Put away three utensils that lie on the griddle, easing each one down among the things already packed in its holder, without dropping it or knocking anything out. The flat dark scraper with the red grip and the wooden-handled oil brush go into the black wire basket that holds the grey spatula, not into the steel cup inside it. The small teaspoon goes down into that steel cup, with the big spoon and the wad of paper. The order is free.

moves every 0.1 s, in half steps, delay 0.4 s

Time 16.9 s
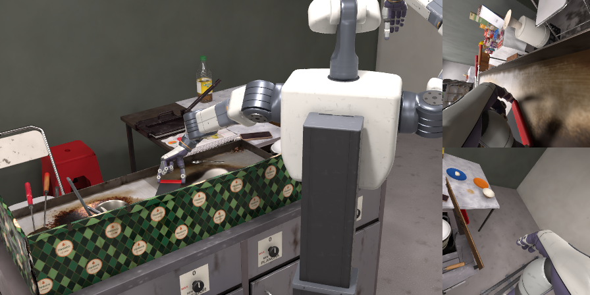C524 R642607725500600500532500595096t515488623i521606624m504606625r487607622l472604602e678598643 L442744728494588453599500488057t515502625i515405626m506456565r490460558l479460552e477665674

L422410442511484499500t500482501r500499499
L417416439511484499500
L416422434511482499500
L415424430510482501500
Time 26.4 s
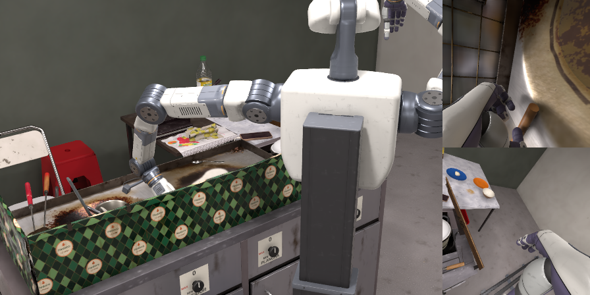C524 R642607725500600500532500595096t515488623i521606624m504606625r487607622l472604602e678598643 L455746663558581513478500598017t514476604i517430607m506456575r490460566l478461560e445636645

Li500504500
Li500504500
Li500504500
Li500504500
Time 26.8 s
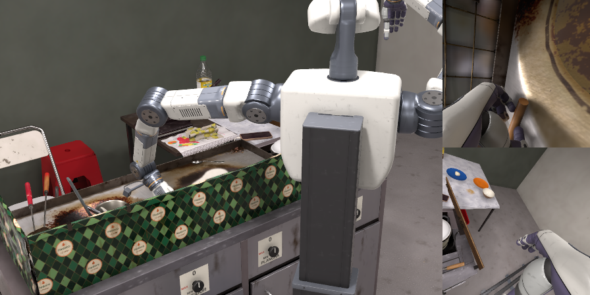C524 R642607725500600500532500595096t515488623i521606624m504606625r487607622l472604602e678598643 L455748662558581512478500598016t516476606i517434607m506456575r490460566l478461560e446639646

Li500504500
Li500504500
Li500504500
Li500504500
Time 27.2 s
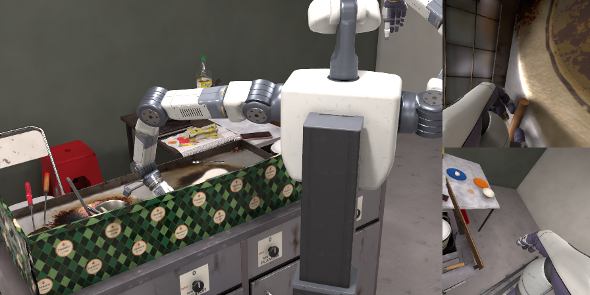C524 R642607725500600500532500595096t515488623i521606624m504606625r487607622l472604602e678598643 L455748662557581513478500598015t516478606i518438607m506456575r490460566l478461560e446639646

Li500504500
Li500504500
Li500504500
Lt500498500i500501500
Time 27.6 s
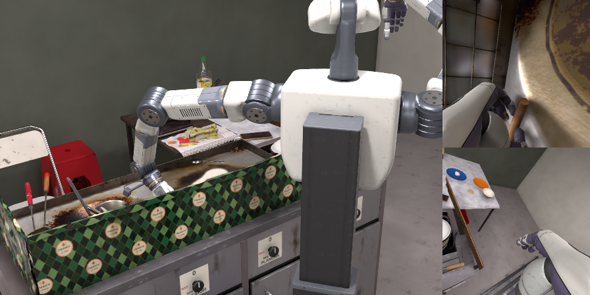C524 R642607725500600500532500595096t515488623i521606624m504606625r487607622l472604602e678598643 L455748662557581513478500598013t516478606i518442607m506456575r490460566l478461560e446638646

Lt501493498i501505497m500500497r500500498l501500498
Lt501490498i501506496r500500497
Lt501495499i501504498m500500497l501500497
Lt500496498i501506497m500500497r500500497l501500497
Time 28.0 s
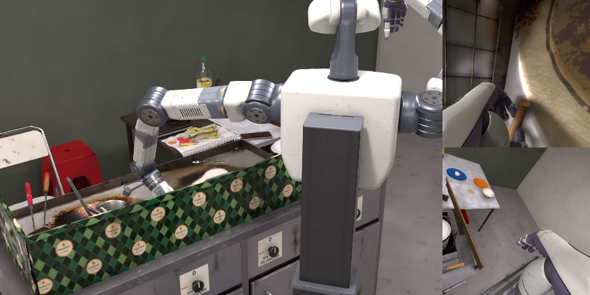C524 R642607725500600500532500595096t515488623i521606624m504606625r487607622l472604602e678598643 L455748662557581513478500598011t516478606i519446607m506456574r490460566l478461560e446638646

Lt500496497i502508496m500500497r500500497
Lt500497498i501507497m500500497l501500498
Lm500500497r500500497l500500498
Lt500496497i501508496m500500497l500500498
